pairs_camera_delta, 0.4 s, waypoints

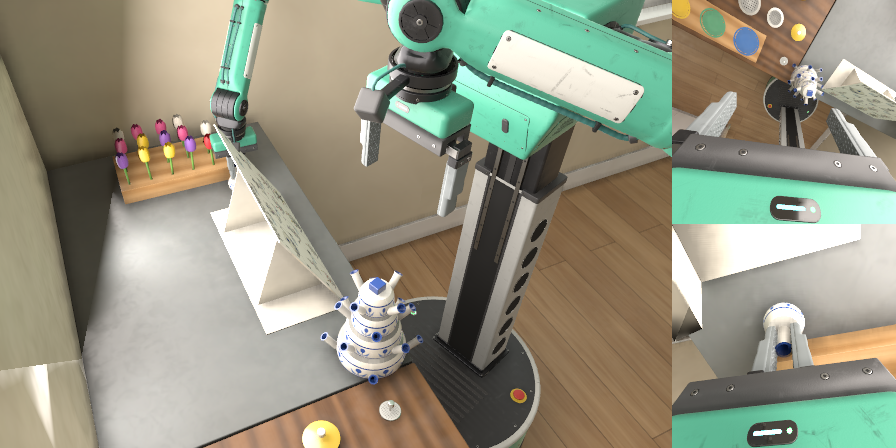R -262 -138 1607, -2 73 68, -93 24 -28, 16. L 83 -53 702, -3 73 69, -68 -52 52, 110. Base. Camera 1862, 2 -73 -69

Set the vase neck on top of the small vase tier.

R: position x=+9 y=-34 z=-26 rotation rx=-0.1 ry=+0.0 rz=+0.0 grip=-16 | L: position x=+0 y=+0 z=+0 rotation rx=+0.0 ry=-0.1 rz=+0.1 | base forward=+0 left=+0 turn_left=+0.0
